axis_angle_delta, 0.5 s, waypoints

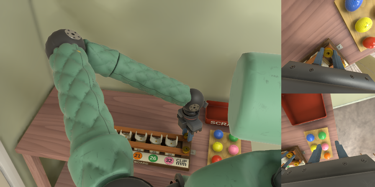R 617 -252 142, 0 1 -100, -26 -97 -1, 44. L 625 -14 64, 0 0 -100, -92 -39 0, 28. Base. Camera -148 223 1022, 74 -4 -67, -6 -100 -1

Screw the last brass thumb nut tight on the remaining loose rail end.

right position: 0.0 0.0 0.0
left position: 0.0 0.0 0.0; rotation: 0.00 0.00 1.00 23.8; gripper: 4.3
base: 0.0 0.0 0.0
